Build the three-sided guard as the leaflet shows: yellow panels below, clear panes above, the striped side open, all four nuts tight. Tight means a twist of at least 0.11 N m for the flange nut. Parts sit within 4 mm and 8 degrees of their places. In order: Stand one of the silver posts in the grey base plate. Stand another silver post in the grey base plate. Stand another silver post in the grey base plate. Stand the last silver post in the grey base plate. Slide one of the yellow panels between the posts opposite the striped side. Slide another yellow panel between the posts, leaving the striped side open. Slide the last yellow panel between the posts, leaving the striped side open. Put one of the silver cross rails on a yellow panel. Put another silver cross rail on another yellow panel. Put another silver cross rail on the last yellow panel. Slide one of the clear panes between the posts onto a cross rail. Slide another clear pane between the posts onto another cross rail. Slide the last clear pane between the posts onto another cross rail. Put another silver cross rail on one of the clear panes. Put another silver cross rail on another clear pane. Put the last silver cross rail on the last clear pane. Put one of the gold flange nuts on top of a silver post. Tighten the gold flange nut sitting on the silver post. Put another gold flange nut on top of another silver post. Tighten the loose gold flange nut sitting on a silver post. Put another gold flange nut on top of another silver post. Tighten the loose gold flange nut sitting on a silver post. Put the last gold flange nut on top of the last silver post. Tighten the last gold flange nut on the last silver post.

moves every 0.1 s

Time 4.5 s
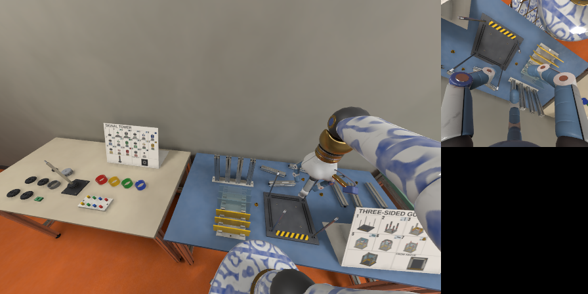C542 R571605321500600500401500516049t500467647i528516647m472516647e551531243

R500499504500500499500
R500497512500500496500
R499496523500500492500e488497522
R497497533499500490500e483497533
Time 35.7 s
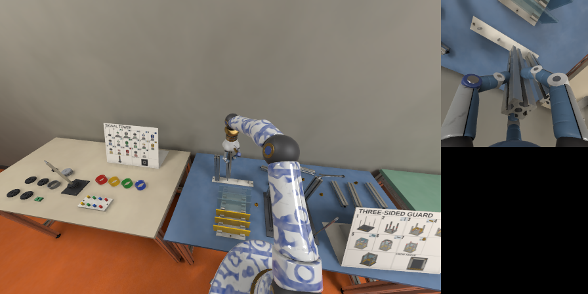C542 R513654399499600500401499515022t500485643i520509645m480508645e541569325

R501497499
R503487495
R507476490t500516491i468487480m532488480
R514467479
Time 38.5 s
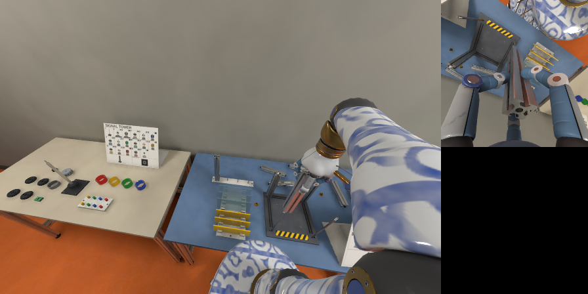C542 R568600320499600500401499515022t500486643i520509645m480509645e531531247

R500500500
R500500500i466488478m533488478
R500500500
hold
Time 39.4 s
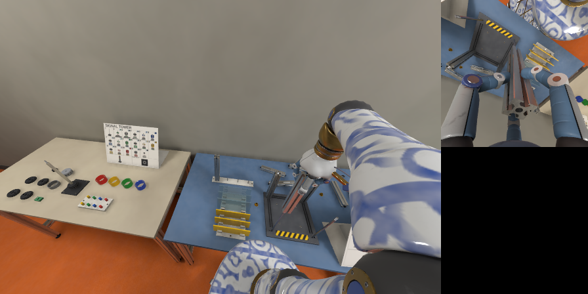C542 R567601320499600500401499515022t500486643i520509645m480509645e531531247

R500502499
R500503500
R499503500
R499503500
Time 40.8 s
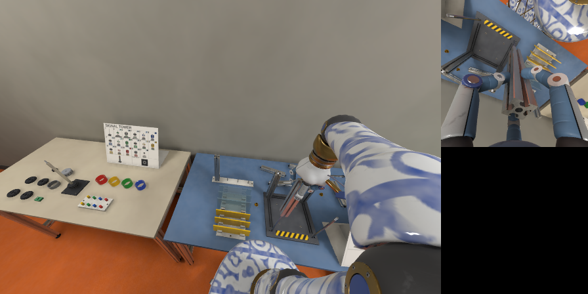C542 R568611320499600500401499515022t500486643i520509645m480509645e533531248

R501534500
R500535500
R500534500
R500533500
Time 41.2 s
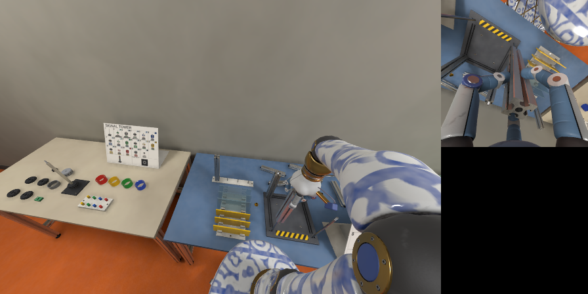C542 R568627320498600499401498515022t500485643i520509645m480509645e537530253

R500533500
R500534499
R500534499
R500534500m535489477
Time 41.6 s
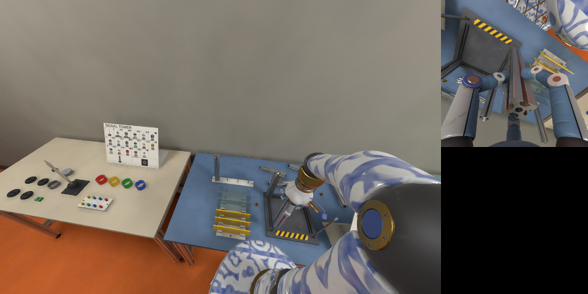C542 R568642320498600499401498515022t500485643i520509645m480509645e543530260

R500534500
R500532500
R500528500
R500522500
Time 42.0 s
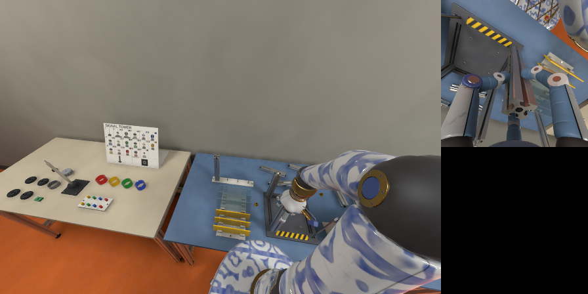C542 R568656320498600499401498514022t500486643i520509645m481509645e550532270

R500515500
R500511500t500511494i464489476
R500508500
R500506500
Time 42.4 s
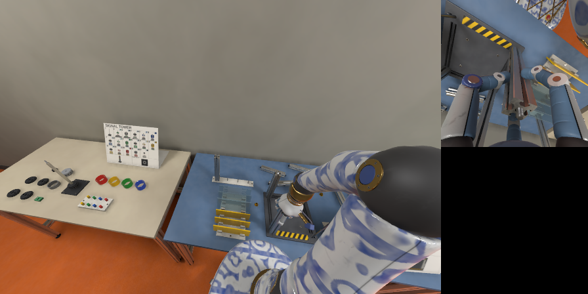C542 R568662320498600499401498514022t500486643i520509645m481509645e554533275

R500503500i465489477
hold
hold
R500501500500501500500t500506498i481493491m519493491
R500500500t500499500i499500500m501500500
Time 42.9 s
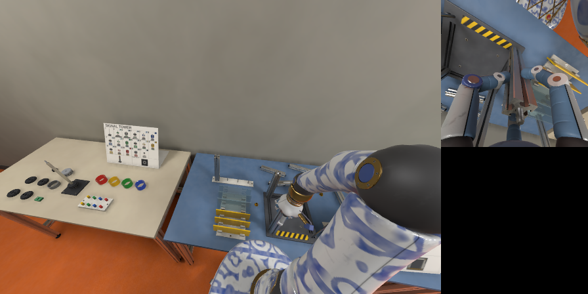C542 R568663320498600499401498515022t500486643i520509645m480509645e554534276

Ri501500500m499500500
Rt500499500i501501500m499501500
Rt500498500i501501500m499501500
Rt500497500i501501500m499501500
Rt500487501i507506500m492506500
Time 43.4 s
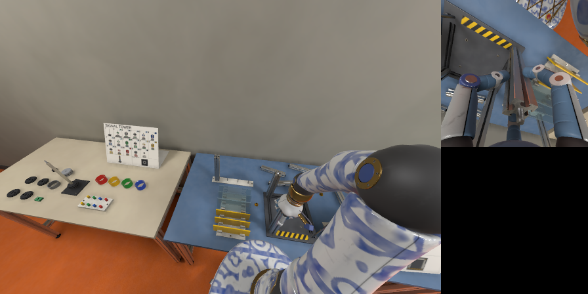C542 R568663320498600499401498515029t500482643i523511646m477511645e554534275

R500498500t500486503i508507501m492507501
R500488499t500488503i506505501m494505501
R500475500i501502501m499502501
R499459501
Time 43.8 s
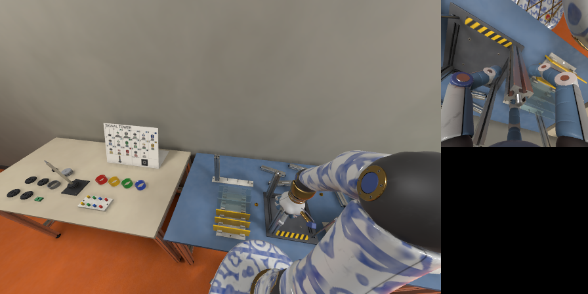C542 R568656320498600500401498515049t500468647i529516647m471516647e551532271

R496449505i499500500
R485450516
R474458529
R465473541499499500500
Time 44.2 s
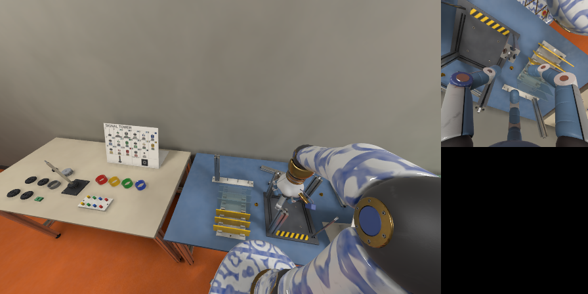C542 R560636328499600500401499515049t500468647i529516647m472516647e543530261

R460486546
R457497549500500500500
R457503549e516510541
R457506550
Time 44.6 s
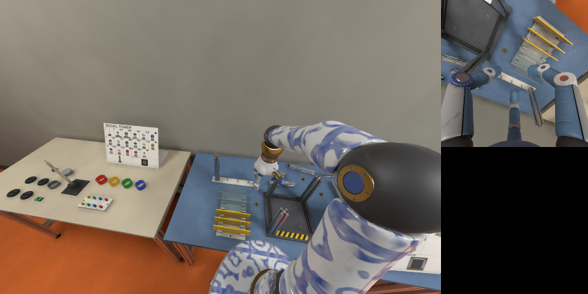C542 R543635349500600499401500515049t500468647i529516647m472516647e548533275

R457507549
R456508549
R456508549
R457508549
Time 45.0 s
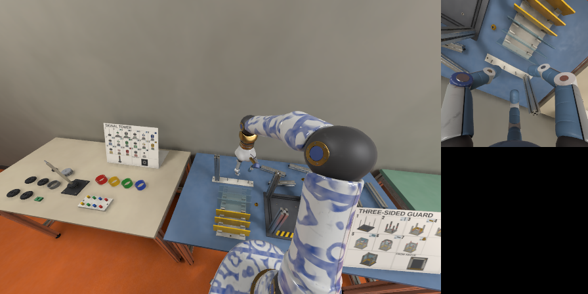C542 R525638369500600498401500515049t500468647i529516647m472516647e549542296

R457508549502500500500
R457508548
R457508548
R459509547
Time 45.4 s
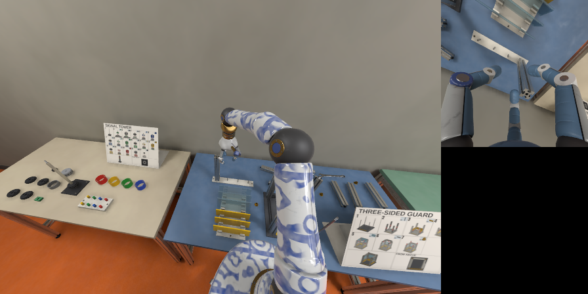C542 R507641389500600499401500515049t500468647i529516647m472516647e540556316

R462510543
R472513531
R482514520
R491509510
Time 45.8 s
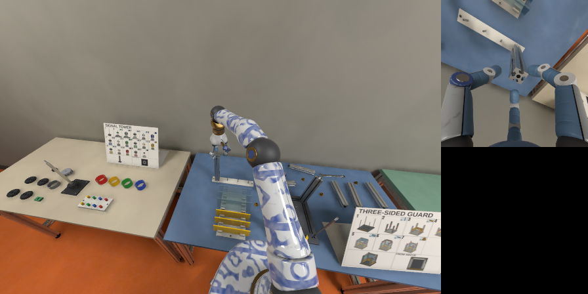C542 R496646401500600499401500515049t500468647i529516647m472516647e530573327

hold
hold
hold
hold
hold
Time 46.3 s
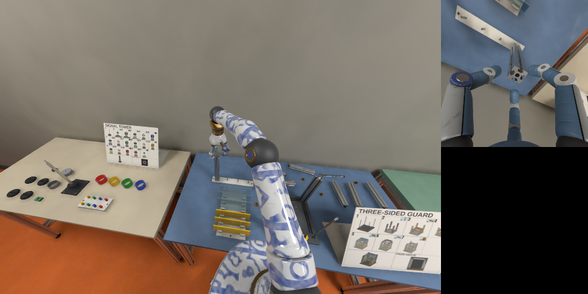C542 R496646401500600500401500515049t500468647i529516647m472516647e529574327

R500508501
R500516501
R500522501
R501524500
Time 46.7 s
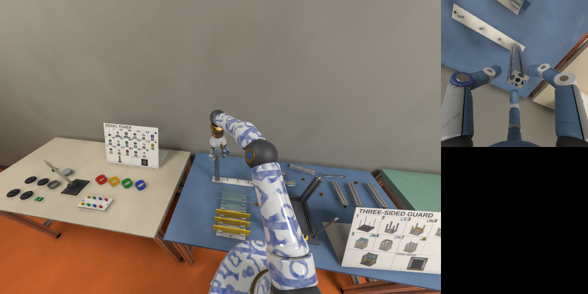C542 R496652402500600500401500515049t500468647i529516647m472516647e529576328

R501524500
R500523500t500503500i498499500m503499500
R500521500t500508500i493496500m507496500
R500517500t500512500i490494500m510494500
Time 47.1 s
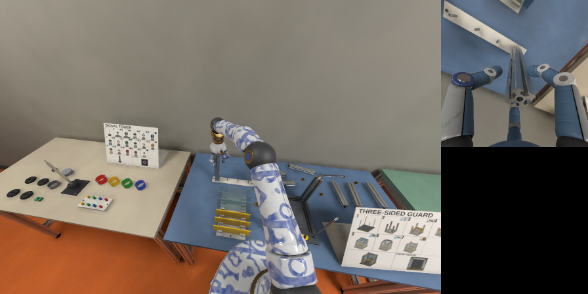C542 R496662402500600500401500515043t500471647i527515647m474515647e529579330

R500510500t500512500i489494500m510494500
Rt500502499i497498499m503498499
Rt500506495i488494493m512494493
Rt500514491i476488485m523488485
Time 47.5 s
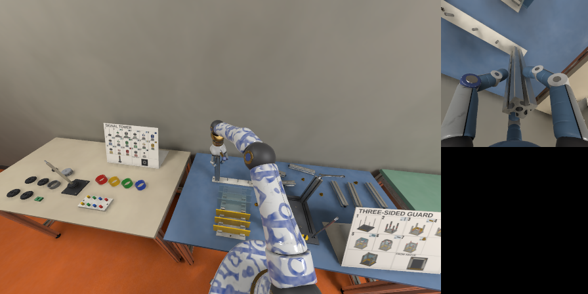C542 R496664402500600500401500515028t500480645i522510646m479510646e529580331

Rt500521487i469484478m531484478
Rt500517491
Ri470487480
Rt500514492m529488482
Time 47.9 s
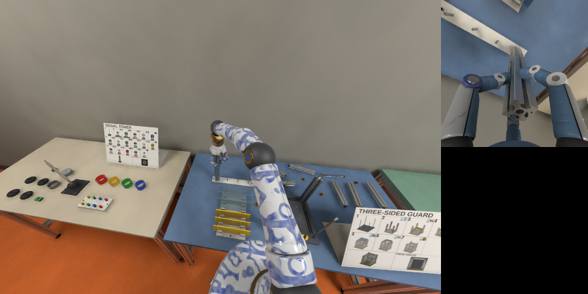C542 R496665402500600500401500515018t500487641i519505643m482506644e529580330

Ri472490483m528490483
hold
Ri472491483m528489482
R500497500t500512493i471491483
R500492500
R500486499
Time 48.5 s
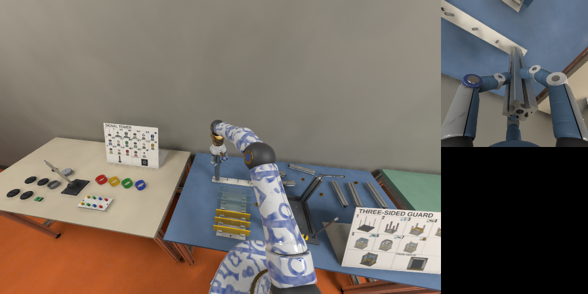C542 R496663402500600500401500515018t500487641i519506644m482506644e529580330

R501482499
R501480499
R500480500i471492482m529490482
R500483500
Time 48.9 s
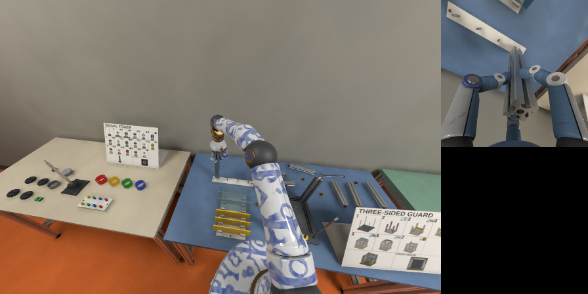C542 R496656402500600500401500515018t500487641i519506644m482506644e529577329

R500490500
hold
R500498499
hold
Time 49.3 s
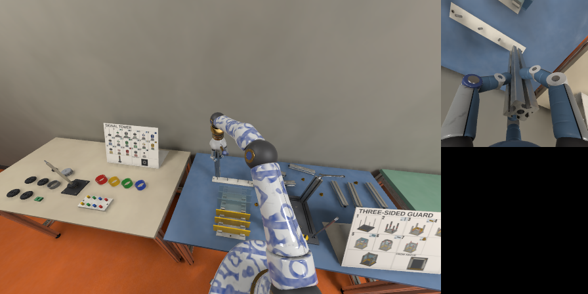C542 R496654402500600500401500515018t500488641i519506644m482506644e529576329

R501497499
R505488496
R512477491
R523471483t500511494i470493483m529491482
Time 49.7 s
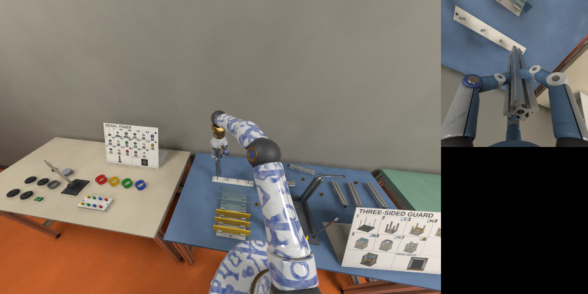C542 R499649400500600500401500515018t500488641i519506644m482506644e531572326

R533471475
R539474471
R542477469
R542479468
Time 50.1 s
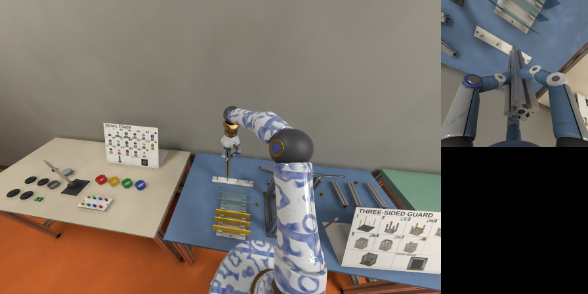C542 R514639389500600501401500515017t500488641i519507644m482507644e542555315

R542480468
R543481469
R543481469
R543481468
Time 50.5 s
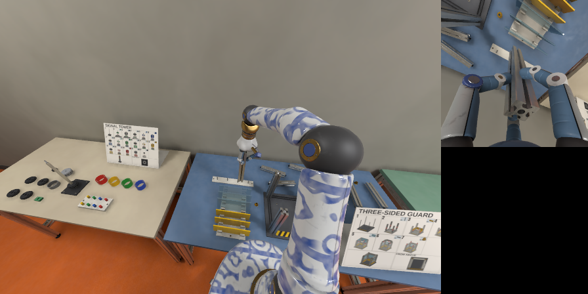C542 R532631375500600501401499515017t500488641i519507644m482507644e550543299

R542481469
R542481469t500510494i470493481m530491481
R543481469
R543480469
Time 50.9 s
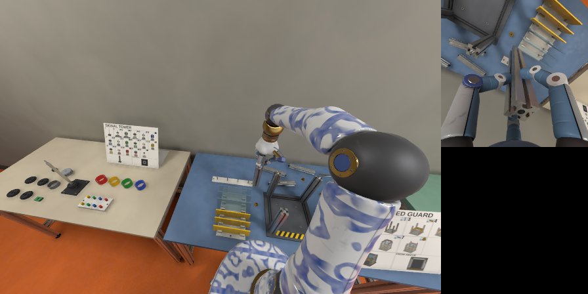C542 R550623362500600501401499515017t500488641i519507644m482507644e552536284

R543480469500500501500
R543481469
R543481469499500500500
R542481469t500509495i469493482
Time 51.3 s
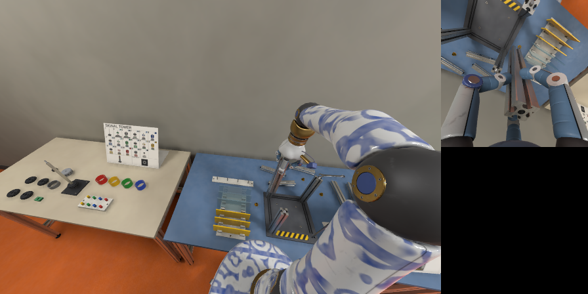C542 R568616349498600501401498515017t500488641i518507644m482507644e550532272

R542481469
R543481469
R543481469
R543481469m530492481
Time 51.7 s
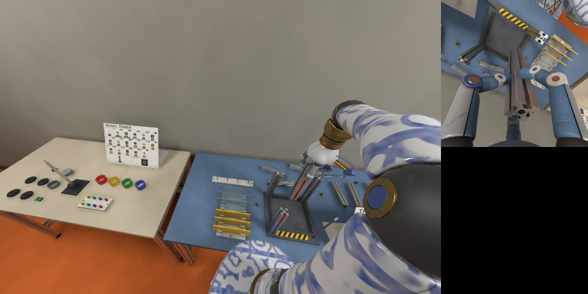C542 R585608336498600501401498515017t500488641i518507644m482507644e548531265

R543481469
R544480469500500500500
R543481469t500508496
R542482469i469494481
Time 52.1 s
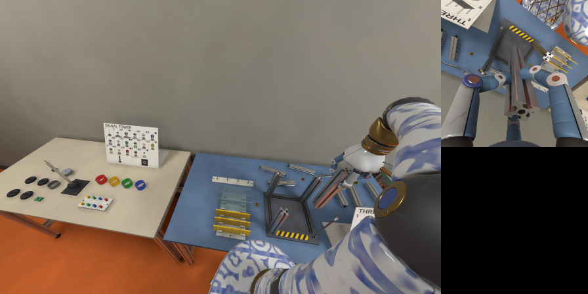C542 R603600322498600501401498515017t500488641i519507644m482507644e549531262

R540485471m531492481
R531494477
R520504485
R510506493
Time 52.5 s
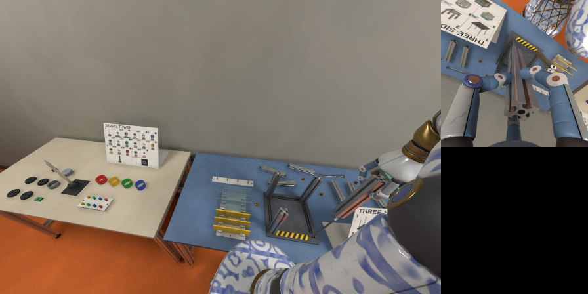C542 R617598313498600501401498515017t500488641i518507644m482507644e553531263

R503504498
R500503500
R499502500
R500502500t500507496
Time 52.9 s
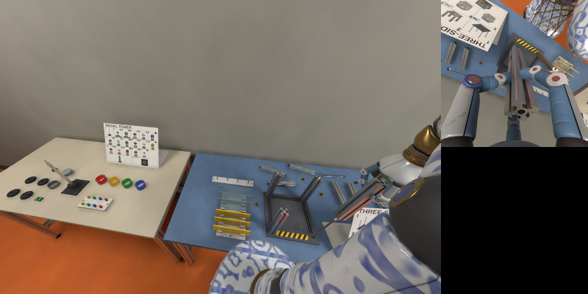C542 R618600312498600501401498515017t500488641i518507644m482507644e554531263

R500501500i468494481
Rm531492480
R500499500
hold
hold
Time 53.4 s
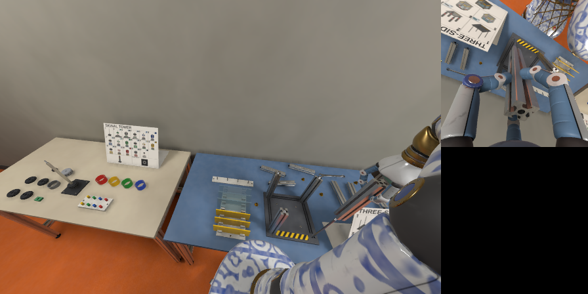C542 R618600312498600501401498515017t500488641i518507644m482507644e554531263

R499501500
R499502499
R500503499
R500504499
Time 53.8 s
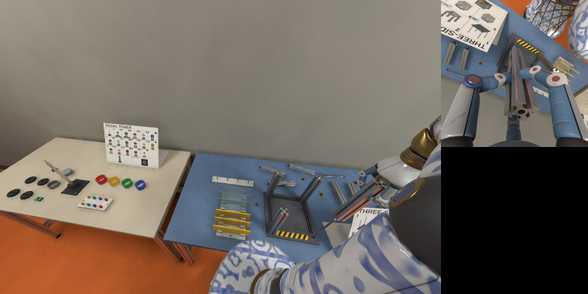C542 R618602312498600501401498515017t500488641i518507644m482507644e553531263

R500504500t500506497
R499503500
R499503500500499500500i468495481m532493480
R499502500
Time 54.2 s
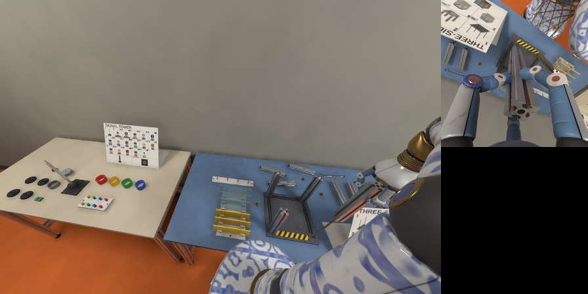C542 R617604312498600501401498515018t500488642i518507644m482507644e554531263

R500501500
hold
hold
hold
R500508500
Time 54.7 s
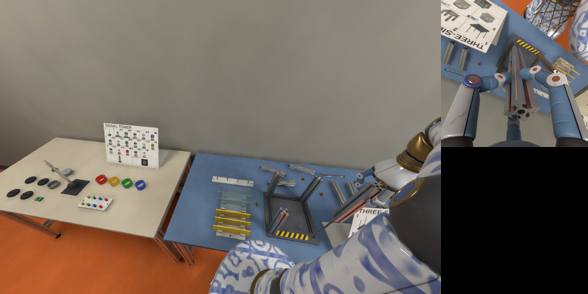C542 R617604312498600501401498515018t500488642i518507644m482507644e554531263

R500519500
R501528500
R501532500t500505497
R501533500500501500500
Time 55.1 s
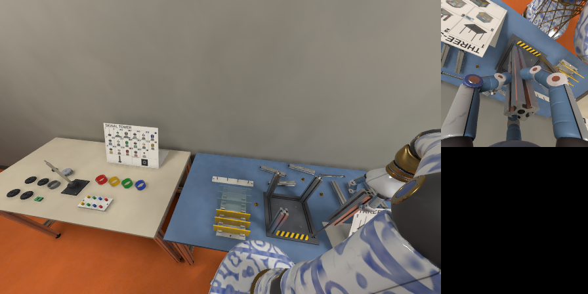C542 R618616312498600500401498514018t500488642i518507644m482507644e556532264

R500534500
R500535500500500500500
R500534500e514504504
R500533500
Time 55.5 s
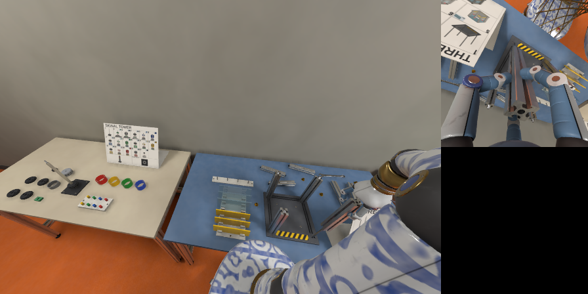C542 R618631312498600500401498515018t500488642i518507644m482507644e561533267

R500534499
R499534500
R500534500t500505498
R500534500
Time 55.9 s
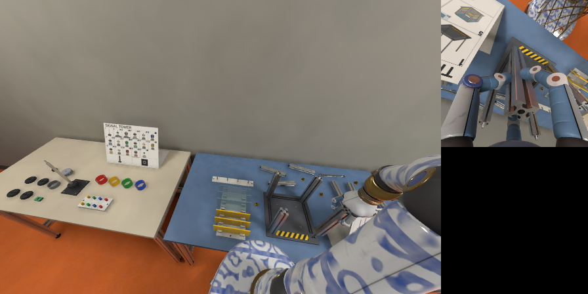C542 R618646312498600500401498515018t500488642i518507644m482507644e568536270

R500533500
R500527500i467496480
R500521500
R500516500
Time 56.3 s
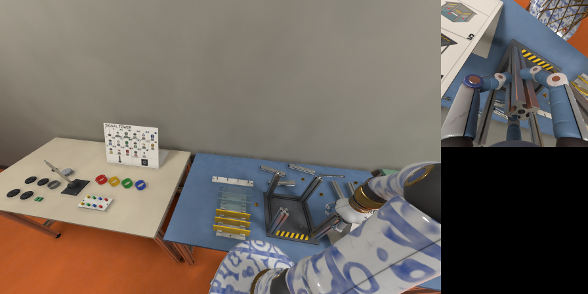C542 R618659312498600500401498515018t500488642i518508644m482507644e574539274

R500512500m532493479
R500508500
R500506500t500504498
R500503500
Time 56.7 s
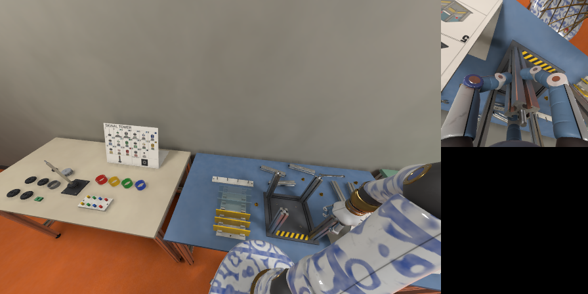C542 R618663312498600500401498515018t500488642i518508644m482508644e577541276

Rm532494480
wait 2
Rt500502499i482495492m517494492
Rt500499500i499500500m501500500
Ri501500500m499500500
Rt500499500i501501500m499501500
Rt500498500i501501500m499501500
Rt500497500i501502500m499502500
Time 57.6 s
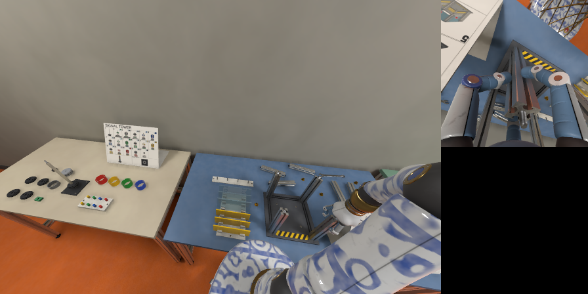C542 R618663312498600500401498515023t500486642i521508644m479508644e577541276

Rt500487502i507507501m492507501
R500498500t500484504i510510502m489510502
R500488500t500486504m491508502
R500476500t500492502i503503501m497503501
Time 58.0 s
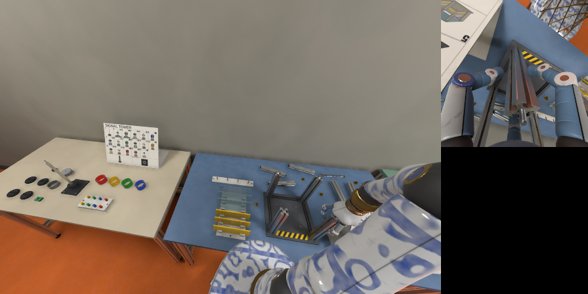C542 R618662312498600500401498515048t500471646i530517646m470516646e576540275

R499462500t500496501
R499453500t500497500
R500449500
R501450500t500499500
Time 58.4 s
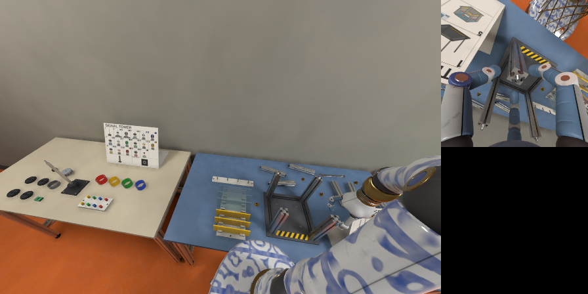C542 R618643312499600501401498515051t500466646i529517646m470517646e566535269

R500459500
R500471500
R500485500
hold
